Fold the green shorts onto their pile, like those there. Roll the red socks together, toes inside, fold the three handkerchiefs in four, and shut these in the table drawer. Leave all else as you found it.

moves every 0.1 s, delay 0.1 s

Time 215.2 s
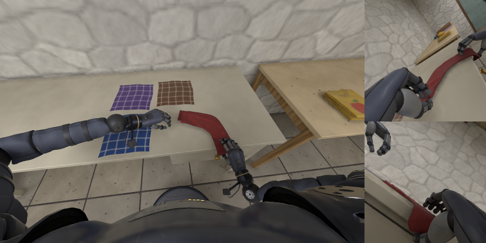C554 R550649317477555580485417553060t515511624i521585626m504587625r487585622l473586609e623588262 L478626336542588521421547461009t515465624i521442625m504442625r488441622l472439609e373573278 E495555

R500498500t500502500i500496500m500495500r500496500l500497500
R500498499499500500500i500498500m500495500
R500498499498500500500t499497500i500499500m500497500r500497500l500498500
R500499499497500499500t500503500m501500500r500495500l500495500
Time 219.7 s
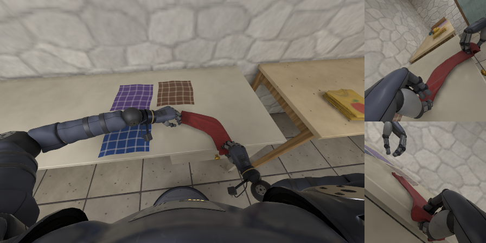C554 R551645312482577561478437574011t515535624i521560625m504561625r488559621l472561609e630576260 L494626340533593516415537461009t515465624i521442625m504442625r488441622l472439609e387580292 E495555

Rm500505500r500506500l500505500 L528502507497501505500
R500502499499500499500t500494500i500505500m500508500r500506500l500506500 L527503507497501505500
R500502498m500504500 L527503506498501506500
R500501498t500495500i500504500m500504500r500505500l500505500 L528503505498501506500
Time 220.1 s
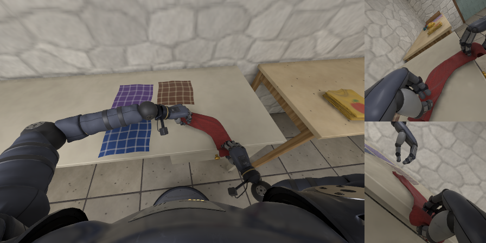C554 R551646311483578560478438575026t515527624i521567625m504569625r487567622l472569609e629576260 L505628343526596511412528461009t515465624i521442625m504442625r488441622l472439609e399581300 E495555

R501501498499500500500t500496500i500504500r500504500l500504500 L528503505498501505500
R501502498t500495500i500505500m500503500r500505500l500505500 L528505505498501505500
Rm500503500l500504500 L527505505498501506500
R500502499t500495500i500504500m500504500r500504500l500505500 L527505505498501506500e533494515
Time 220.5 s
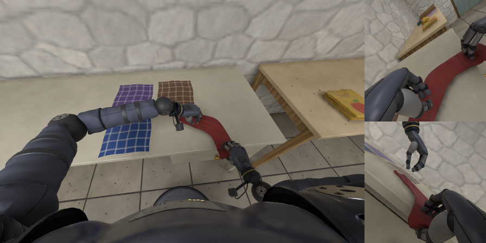C554 R552647311483579559478439576035t515522624i521572625m504572625r487573622l472574609e629576259 L518630345518598507410519462009t515465624i521442625m504442625r488441622l472439609e413581308 E495555

R500502498499500500500i500504500r500503500 L528505504497501506500e535493514
R501502498t500495500i500505500m500504500r500505500l500504500 L528508503497501507500e536495511
R501501498m500504500l500503500 L526510504497501507500e537497509
R501500498501500500500t501495500i500505500m500506500r500505500l500505500 L525512504497501507500e537498506
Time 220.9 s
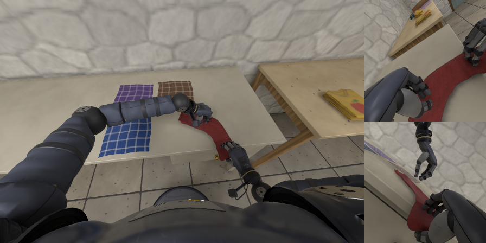C554 R552648310483579558478439576046t514517624i521577625m504577625r487578622l472580609e629576259 L529633346508600503408508463009t515465624i521442625m504442625r488441622l472439609e429579313 E495555

R500500498502500501500i500503500 L523514503498501507500e536499504
R500500498503500501500t500494500i500505500m500505500r500505500l501504500 L514515501
R500499499504500501500t500496500m500502500l500503500 L505515500500500501500
R500498499504500501500t500494500i500506500m500505500r500506500l500505500 L500512500
